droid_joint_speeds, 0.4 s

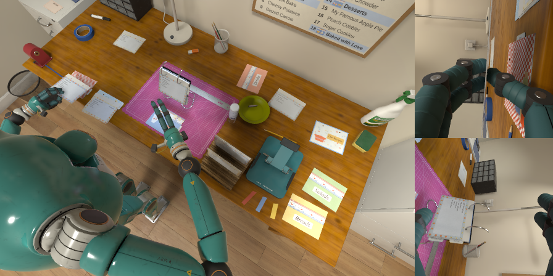R joints 24 80 -34 131 -25 10 101, 395 -125 283, 44 88 -15, 17 8 98, 120, tips 0 -69 145, 12 68 146, -12 68 146. L joints -23 16 39 92 126 -60 -100, 278 495 73, 96 -27 -4, -4 -1 -100, 0, tips 0 10 145, 12 -3 147, -12 -3 146. Torso joints 485. Base. Camera 218 -458 948, 28 20 -94, 55 -83 -1

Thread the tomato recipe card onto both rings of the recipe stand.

[0.00, 0.00, 0.00, 0.00, 0.00, 0.00, 0.00, 0.04, 0.000, 0.000, 0.000, 0.000, 0.000, 0.000, 0.000, 0.000, 0.000, -0.03, 0.57, -0.47, 0.81, -0.63, 0.77, 1.38, 1.00, 0.000, 0.000, 0.000, 0.000, 0.000, 0.000, 0.000, 0.000, 0.000, 0.000, 0.000, 0.000, 0.000]
